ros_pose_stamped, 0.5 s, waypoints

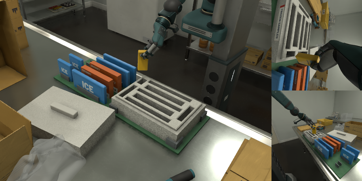R 28 614 222, 45 46 -77, -71 70 0, 19, tips 15 29 124, 21 62 125, 4 63 124. Base. Camera -600 1338 745, 54 -59 -60, -72 -69 2
pose: {position: {x: 0.0277, y: 0.6136, z: 0.2217}, orientation: {x: -0.361, y: 0.867, z: 0.131, w: 0.316}}
gripper: {position: 0.0185}
thumb: {thumb_x: 0.0149, thumb_y: 0.0288, thumb_z: 0.1242}
index: {index_x: 0.0211, index_y: 0.0620, index_z: 0.1253}
middle: {middle_x: 0.0040, middle_y: 0.0626, middle_z: 0.1245}
base: {forward: 0.0000, left: 0.0000, turn_left: 0.000}

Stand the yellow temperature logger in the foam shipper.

pose: {position: {x: 0.0273, y: 0.6133, z: 0.2216}, orientation: {x: -0.361, y: 0.868, z: 0.132, w: 0.316}}
gripper: {position: 0.0038}
thumb: {thumb_x: 0.0171, thumb_y: 0.0499, thumb_z: 0.1165}
index: {index_x: 0.0202, index_y: 0.0466, index_z: 0.1195}
middle: {middle_x: 0.0042, middle_y: 0.0564, middle_z: 0.1220}
base: {forward: 0.1434, left: 0.0161, turn_left: 0.232}
